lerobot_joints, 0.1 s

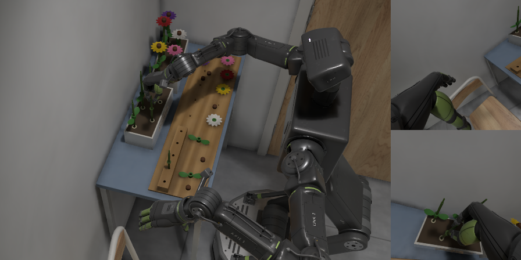R joints 75 25 -71 92 43 -85 79, 591 -69 959, 5 18 -98, 97 -26 1, 0, tips 15 36 124, 16 54 126, 6 45 63, -10 42 56, -22 42 51. L joints 54 104 -38 116 94 -67 19, 382 448 1071, 0 0 -100, -100 0 0, 96, tips 15 12 123, 21 -106 124, 4 -106 125, -13 -107 122, -28 -104 102. Torso joints 395. Base. Camera 221 992 2254, 11 -60 -80, -97 -25 5
{"right_j1.pos": 75.4, "right_j2.pos": 25.4, "right_j3.pos": -70.5, "right_j4.pos": 92.2, "right_j5.pos": 42.5, "right_j6.pos": -85.2, "right_j7.pos": 79.1, "right_grip.pos": 0, "right_thumb_x.pos": 14.8, "right_thumb_y.pos": 36.2, "right_thumb_z.pos": 124.4, "right_index_x.pos": 16.2, "right_index_y.pos": 54.2, "right_index_z.pos": 125.6, "right_middle_x.pos": 6.4, "right_middle_y.pos": 44.7, "right_middle_z.pos": 63.3, "right_ring_x.pos": -10.3, "right_ring_y.pos": 42.0, "right_ring_z.pos": 56.0, "right_little_x.pos": -22.0, "right_little_y.pos": 42.1, "right_little_z.pos": 50.9, "left_j1.pos": 54.3, "left_j2.pos": 103.6, "left_j3.pos": -37.7, "left_j4.pos": 116.2, "left_j5.pos": 93.5, "left_j6.pos": -66.7, "left_j7.pos": 19.1, "left_grip.pos": 100, "left_thumb_x.pos": 15.0, "left_thumb_y.pos": 12.0, "left_thumb_z.pos": 123.1, "left_index_x.pos": 21.1, "left_index_y.pos": -105.6, "left_index_z.pos": 124.2, "left_middle_x.pos": 4.0, "left_middle_y.pos": -106.2, "left_middle_z.pos": 125.3, "left_ring_x.pos": -12.5, "left_ring_y.pos": -106.9, "left_ring_z.pos": 121.5, "left_little_x.pos": -28.1, "left_little_y.pos": -104.4, "left_little_z.pos": 102.2, "t1.pos": 394.9, "forward.pos": 0.0, "left.pos": 0.0, "turn_left.pos": 0.0}

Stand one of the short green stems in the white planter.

{"right_j1.pos": 75.2, "right_j2.pos": 25.3, "right_j3.pos": -70.6, "right_j4.pos": 92.1, "right_j5.pos": 42.3, "right_j6.pos": -85.0, "right_j7.pos": 79.1, "right_grip.pos": 0, "right_thumb_x.pos": 15.7, "right_thumb_y.pos": 44.6, "right_thumb_z.pos": 121.2, "right_index_x.pos": 17.4, "right_index_y.pos": 44.9, "right_index_z.pos": 122.2, "right_middle_x.pos": 6.4, "right_middle_y.pos": 44.6, "right_middle_z.pos": 63.1, "right_ring_x.pos": -10.5, "right_ring_y.pos": 42.2, "right_ring_z.pos": 55.9, "right_little_x.pos": -21.6, "right_little_y.pos": 42.1, "right_little_z.pos": 50.7, "left_j1.pos": 54.3, "left_j2.pos": 103.6, "left_j3.pos": -37.7, "left_j4.pos": 116.2, "left_j5.pos": 93.5, "left_j6.pos": -66.7, "left_j7.pos": 19.1, "left_grip.pos": 100, "left_thumb_x.pos": 15.0, "left_thumb_y.pos": 12.0, "left_thumb_z.pos": 123.1, "left_index_x.pos": 21.1, "left_index_y.pos": -105.6, "left_index_z.pos": 124.2, "left_middle_x.pos": 4.0, "left_middle_y.pos": -106.2, "left_middle_z.pos": 125.3, "left_ring_x.pos": -12.6, "left_ring_y.pos": -106.9, "left_ring_z.pos": 121.5, "left_little_x.pos": -28.2, "left_little_y.pos": -104.3, "left_little_z.pos": 102.2, "t1.pos": 394.9, "forward.pos": -0.1, "left.pos": 0.0, "turn_left.pos": 0.0}
